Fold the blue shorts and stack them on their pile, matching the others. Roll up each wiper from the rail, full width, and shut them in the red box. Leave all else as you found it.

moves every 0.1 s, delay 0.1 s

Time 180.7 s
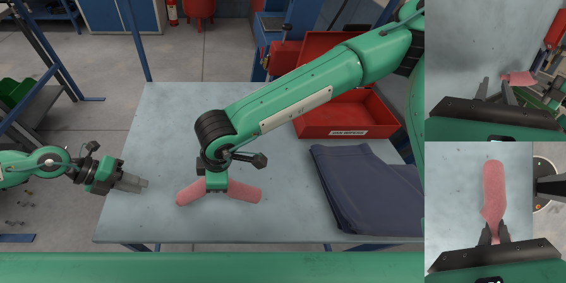C552 R505627311500600500499500400016e588538333 L454631311574567500566426513030e342558264 E500552

R499517497
R499518497499500501500
R500518497
R500517498
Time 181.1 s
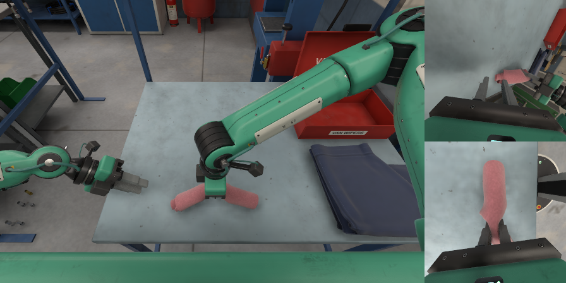C552 R504635310500600499499499400016e586544335 L454631311574567500566426513030e342558264 E500552

R500517497
R499517497
R500513498e493507501
R500509499
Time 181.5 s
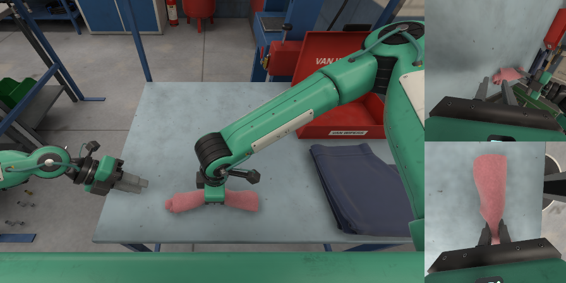C552 R503642310500600499499499400016e584548336 L454631311574567500566426513030e342558264 E500552

R501504499
hold
R501500499
hold
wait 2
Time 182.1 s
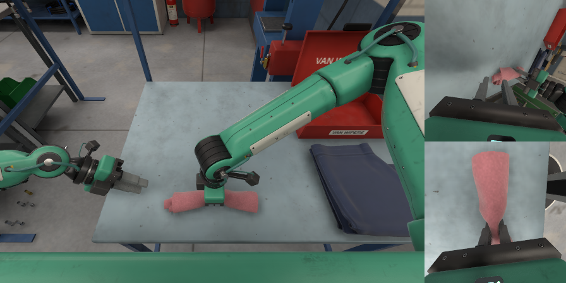C552 R503643310500600499499499400016e584548336 L454631311574567500566426513030e342558264 E500552

R501498499500499500540 L503496499498499502540
R501496499501499500540 L506492500495496505540
R501493499501500500530 L509488500493493508540
R501491499 L511488499491491510523
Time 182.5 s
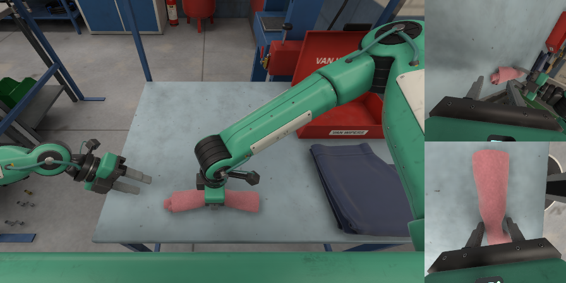C552 R504641310500600500500500400061e584547336 L456628312570572500570432521071e343556267 E500552

R501491500 L511491499491490510500
R501491499 L510495499491489510500
R502490499500500501500 L509498499491487509500
R503489499500500502500 L509500499492486508500
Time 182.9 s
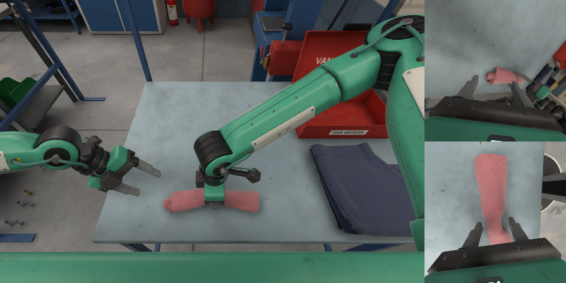C552 R504638310499600500499500400060e585545335 L460626312559581500574447541076e347551277 E500552

R504489499500500502500 L509500498492486507500
R504489499500500502500 L508500498492486507500
R505490499500500502500 L507500498492485507500
R506491499500500502500 L508500497492486507500
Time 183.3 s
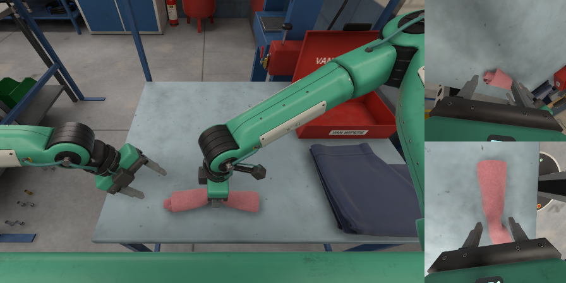C552 R505633310496600500499500400060e589543334 L463626311549587502568460562076e351548286 E500552

R507491499501500502500 L509500496492486507500
R508492499501500502500 L509500497492486507500
R508495499500500502500 L510500497492485506500e517491525
R508498499500500503500 L511500497492485506500
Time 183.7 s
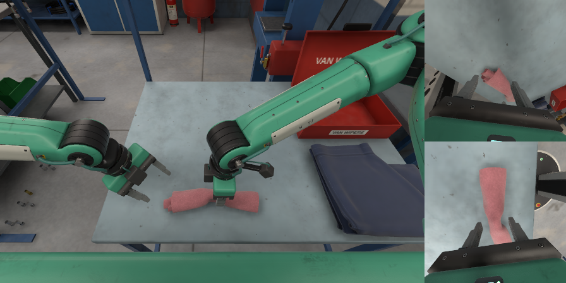C552 R508631310494600501499500400060e594541332 L466627311540592500557475579076e358545296 E500552

R509499499500500503500 L512501497493485506500
R511500499500500504500 L513503498495484505500
R513500499500500504500 L514504498495484505500
R515500499500500504500 L515505497495484505500
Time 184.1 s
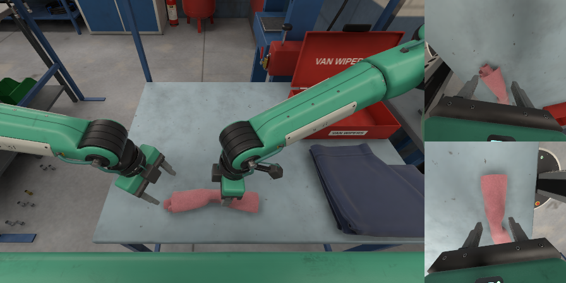C552 R512631309488599501499500400060e603543329 L471628310532595500538487591076e366544306 E500552

R516501499500500504500 L516507497495483505500
R518502498500500504500e527502487 L517508497495483504500e527503525
R519503498500500504500 L518508497495484504500
R519503498500500504500 L518508497495484504500
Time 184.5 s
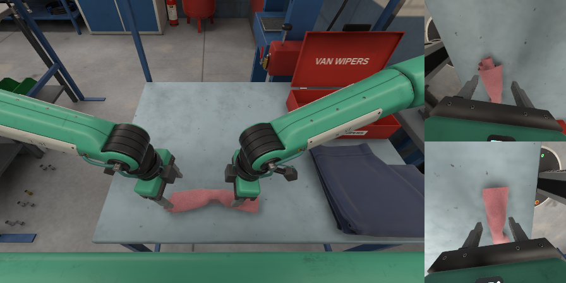C552 R519632309482598501499501400060e614544324 L478632309525597500516496599076e377546317 E500552

R516503499500500503500 L515507497496487504500
R512502499 L511505498497491503500
R506501499500500501500 L505502499499495501500
hold
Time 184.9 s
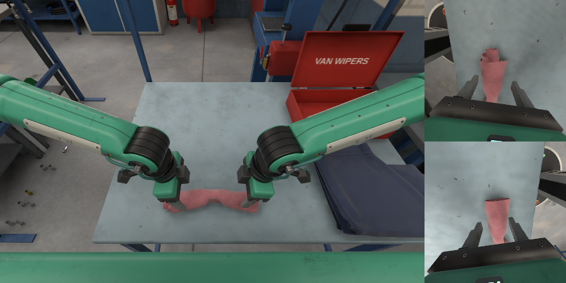C552 R524633309479598501500500400060e621546319 L482634309521598499501501600076e385548323 E500552

hold
hold
R500500499
hold
L499500499
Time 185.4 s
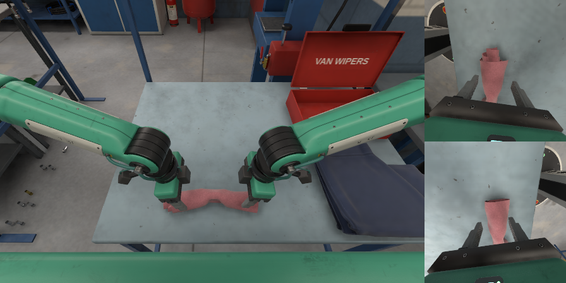C552 R524633309479598500499500400060e622546319 L482634309521598499501500600076e385548322 E500552

hold
L499500499
hold
hold
R498501497500500500516 L502502497
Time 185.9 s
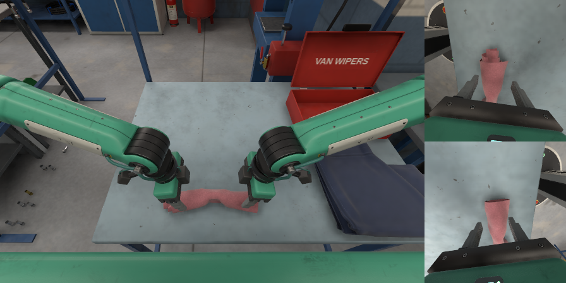C552 R524633309479598500499500400060e622546319 L482634309521598499501500600076e384548322 E500552

R496504495 L504505495500500501500
R496509495 L504509495
R498512497 L503512497
R499515498 L501515498
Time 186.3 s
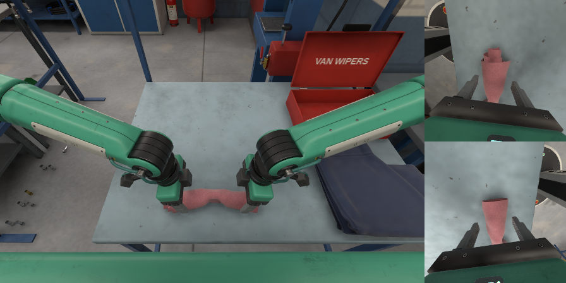C552 R523636308479598500499500400076e620549321 L483637307520598499501500600076e387551324 E500552

R499515499e496509503 L500516499e504509503
R500513499 L499514500
R500510499 L500510499
R500506499 L500505499
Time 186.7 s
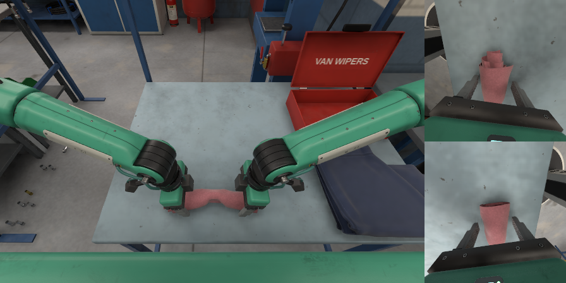C552 R523642307479598500500500400076e618553322 L483644307520598499501501600076e388555325 E500552

L500501499
hold
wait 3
R499499499
hold
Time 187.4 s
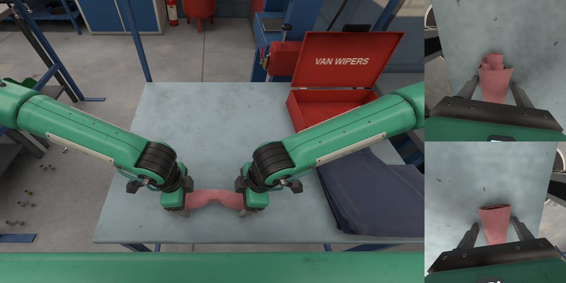C552 R523643307479598500499500400076e618554322 L483644307520598499501501600076e388555325 E500552

hold
hold
R500499500500500500497 L500501499501500500497
hold
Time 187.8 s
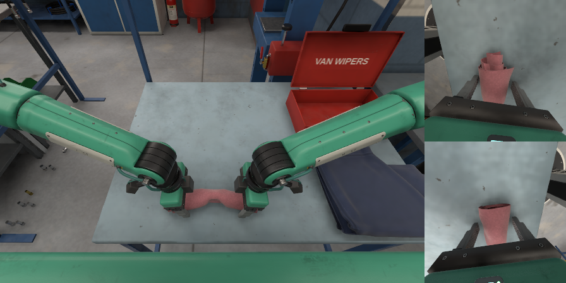C552 R522643308479598500499500400073e618554322 L483644307520598499501501600074e388555325 E500552

R500499499500500500497 L500501500501500500497
hold
R500500499500500500497 L500501501501499500497
hold
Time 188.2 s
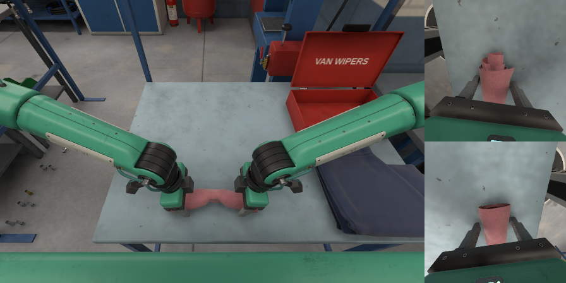C552 R522643308479598500500500400067e618554322 L483644307520598499501501600069e388555325 E500552

R500499500500500500497 L500501501501500500497
hold
R500499499500500500497 L500501501501500500497
hold
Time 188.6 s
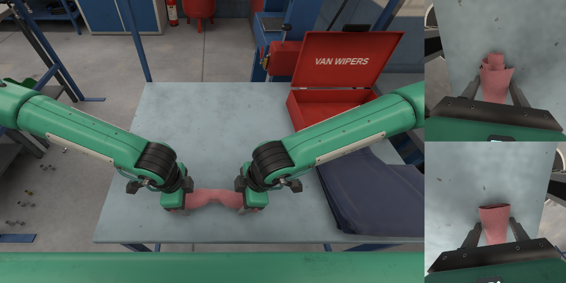C552 R522643308479598500499500400061e618554322 L483644307520598499501501600064e388555325 E500552

R500500499500500500497 L500501501501500500497
hold
R500500500500500500497 L500501501501500500497
hold
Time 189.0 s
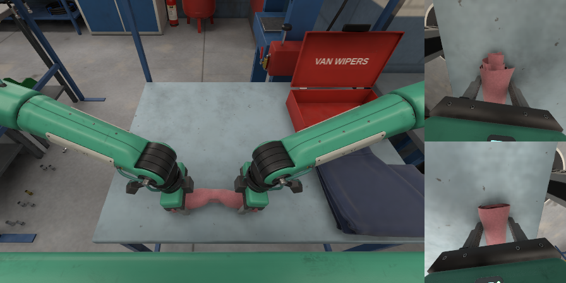C552 R522643308479598500500500400055e618554322 L483644307520598499501501600059e388555325 E500552

R500499499500500500497 L500501501501500500497
hold
R500499499500500500497 L500501501501500500497
hold
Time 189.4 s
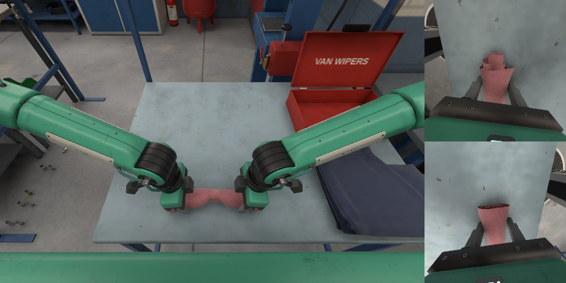C552 R522643308479598500500500400049e618554322 L483644307520598499501501600054e388555325 E500552

R500500500500500500497 L500501501501500500497
hold
R500499499500500500497 L500501501501500500497
hold
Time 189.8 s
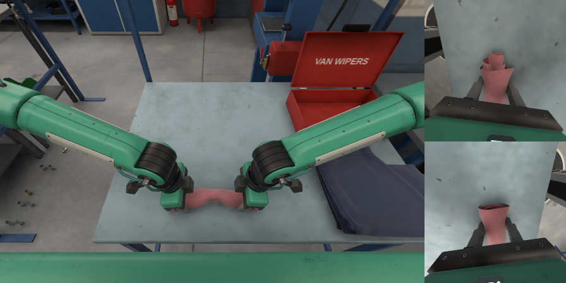C552 R523643308479598500500500400043e618554322 L483644307520598499501501600049e388555325 E500552

R500499499500500500497 L500501501501500500497
hold
R500500500500500500497 L500501501501500500497
hold
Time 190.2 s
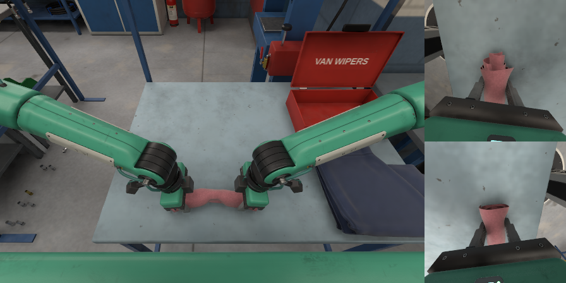C552 R523643308479598500500500400037e618554322 L483644307520598499501501600044e388555325 E500552

R500500499500500500497 L500501501501500500497
hold
R500499499500500500497 L500501501501500500497
hold
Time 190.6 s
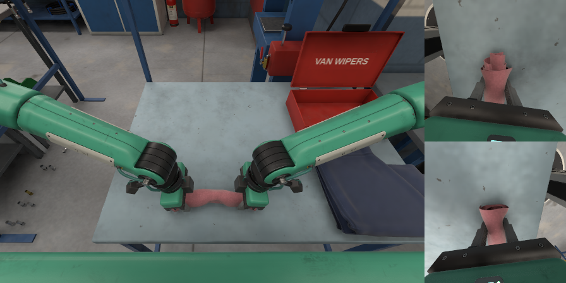C552 R523643308479598500499500400032e618554322 L483644307520598499501501600040e388555325 E500552

R499500499500500500497 L500501501501500500497
hold
R500500500500500500497 L500501501501500500497
hold
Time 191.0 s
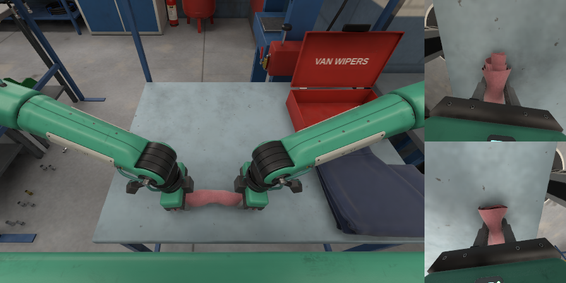C552 R522643308479598500500500400026e618554322 L483644307520598499501501600035e388555325 E500552

R500499499501500500497 L500501501501500500497
hold
R500500499500500499497 L500501501501500499497
hold
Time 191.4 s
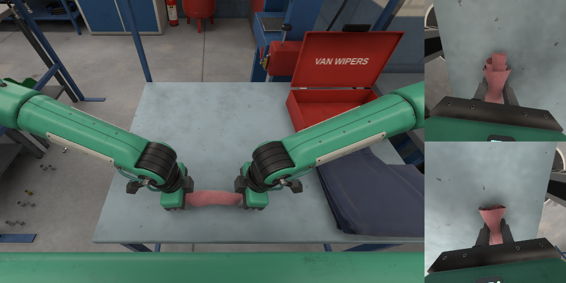C552 R522643308479598500499500400021e618554322 L483644307520598499501501600030e388555325 E500552

R500500500500500500500 L500501501501500500497
hold
L500501501501500500497
hold
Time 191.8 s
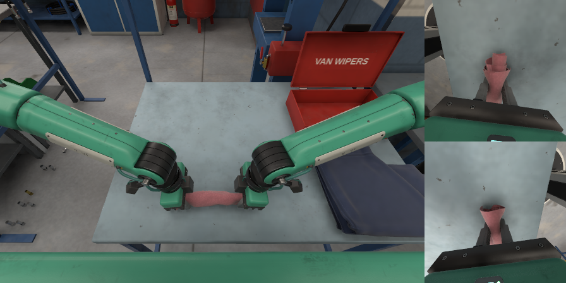C552 R522643308479598500499500400021e618554322 L483644307520598499501501600026e388555325 E500552

L500501500501500500497
hold
L500501500500500500497
hold
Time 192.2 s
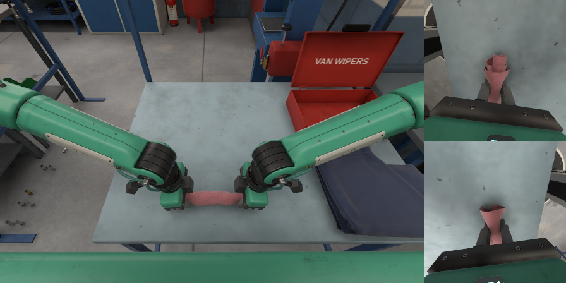C552 R522643308479598500499500400021e618554322 L483644307520598499501501600021e388555325 E500552

hold
L500501500501500500500
hold
hold
L500499499
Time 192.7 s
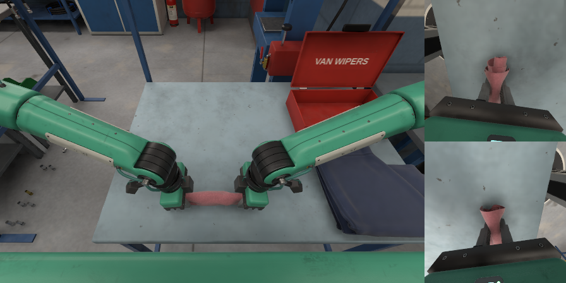C552 R522643308479598500499500400021e618554322 L483644307521598500501500600021e388555325 E500552

hold
hold
L500500499
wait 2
R500496500 L500496499
R501491500 L500491500
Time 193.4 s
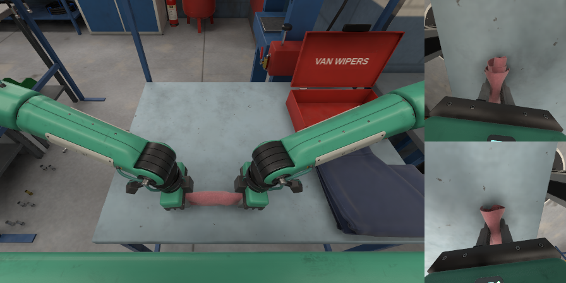C552 R522643308479598500499500400021e618553322 L483644307521598500501500600021e388555325 E500552

R502485501 L500485502
R502480503 L500481504
R502478505 L500478505
R502478506 L500478507e495483496
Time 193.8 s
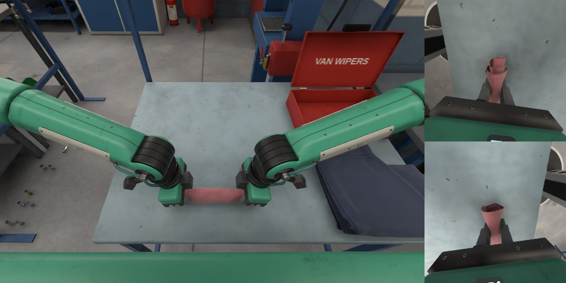C552 R523636309479598500499500400020e620548320 L483638309521598500501500600020e386550324 E500552

R502478508e505482494 L500479509e495483496
R502478510e505482494 L501479510e498484497
R501479512e505485494 L501479511e496485497
R502480512e505488494 L502479512e497487496
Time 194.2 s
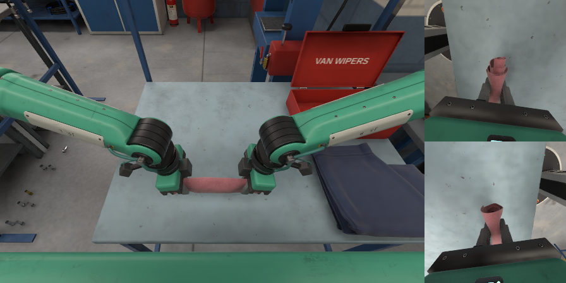C552 R524627313479598500499500400020e623541317 L483629313521598500501500600020e385543322 E500552

R502480514e505489494 L502479514e497488496
R502480516e505490494 L502480515e498489497
R501484514 L502483514e499491498
R500488511 L502488511e499493499
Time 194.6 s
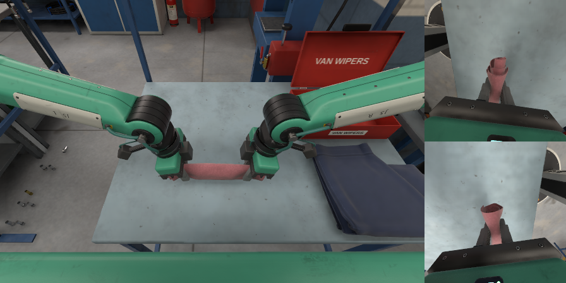C552 R525619320479598500499500400020e625537315 L484621319521598500501500600020e384538321 E500552

R500493506 L501493506
L501497502
hold
L500499499
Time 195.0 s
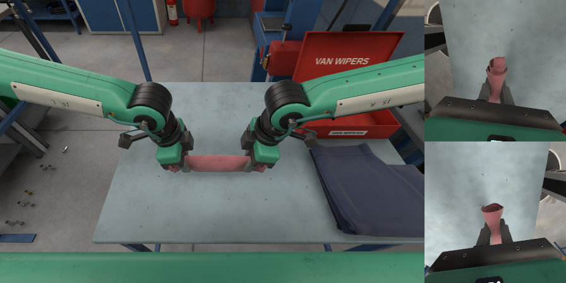C552 R525617322479598500499500400020e625536314 L485618322520598500501500600020e385537321 E500552

R500499499
hold
R501499500500500500497 L501500499500500499497
R506500502 L506500502
R511500505501500500500 L511499505501500500497
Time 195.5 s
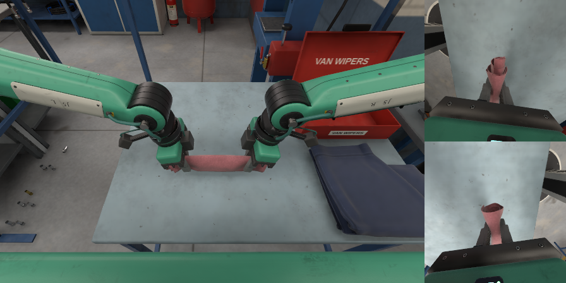C552 R526617323479598500499500400020e626536314 L486618322521598500501500600018e385537321 E500552

R518499509502500500500 L518498509502500500500
R522498512503500500500 L522498511502500500500
R524498513 L524499512502500500500
R524499512502500500497 L524498512503500500500
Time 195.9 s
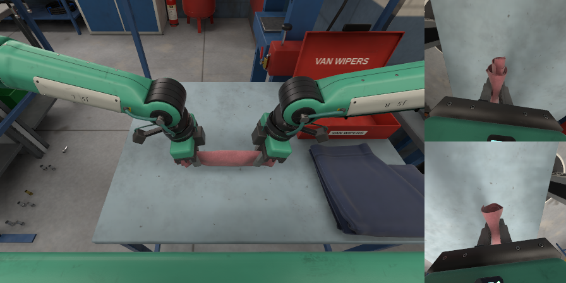C552 R534617327479598503499503400018e633538307 L494618327521598502501498600016e394537326 E500552

R523499512503501500500e518502482 L523498512503500500500
R521498511503501500500e515501484 L521498511503500499500e522497509
R517498509502500500500e512502487 L517499509
R512499506e507502492 L512499506
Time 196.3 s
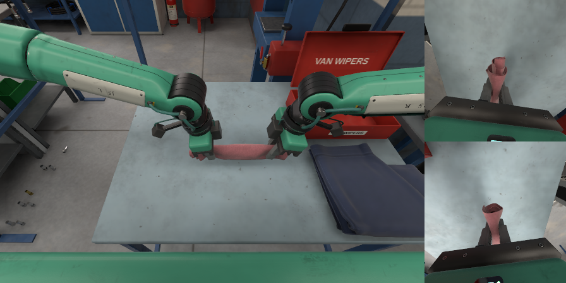C552 R544617332479598506499506400015e640539300 L503618332521598506501494600016e402536330 E500552

L505499502501500500500
R500499500
hold
hold
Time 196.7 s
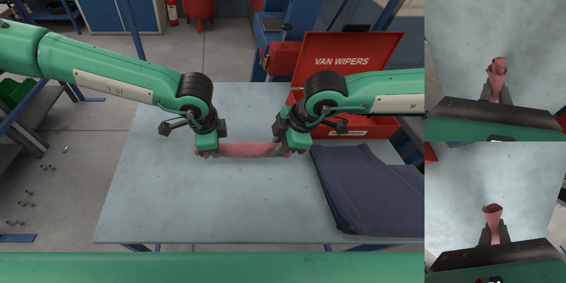C552 R545617333479598506499506400015e641539299 L505618333521598506501493600016e404536330 E500552

hold
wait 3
B500498500
B500488500
B500472501
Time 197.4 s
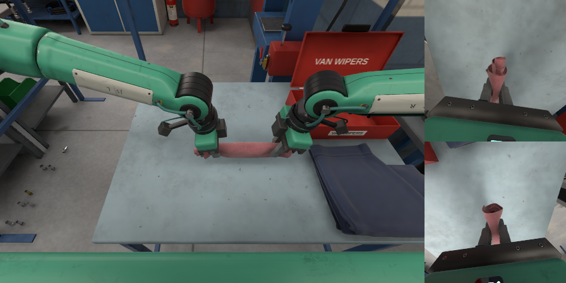C552 R546617333479598506499506400015e642539299 L505618333522597506501493600016e406536330 E500552

B500458501
B499452500
B499455500
B500466501
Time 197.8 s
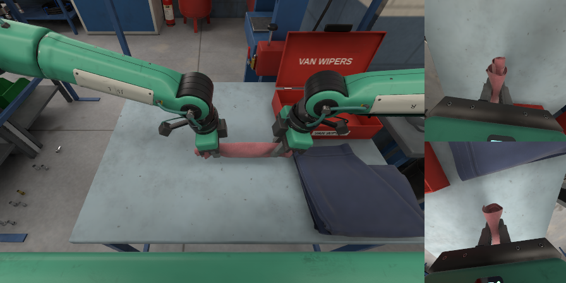C552 R545617333479597506499506400015e639539299 L504618333521598506501493600016e403536330 E500552

B500483500
hold
hold
B500499500
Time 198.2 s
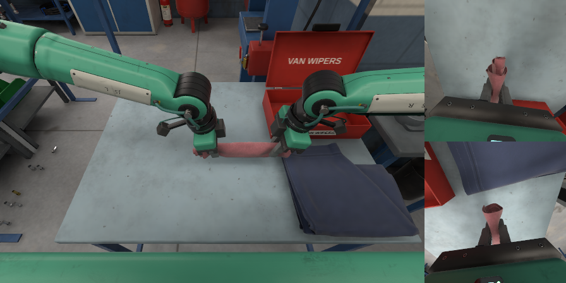C552 R545617333479598506499506400015e641539299 L504618333522597506501493600016e404536330 E500552

hold
B500497500
B500496500
B500495501
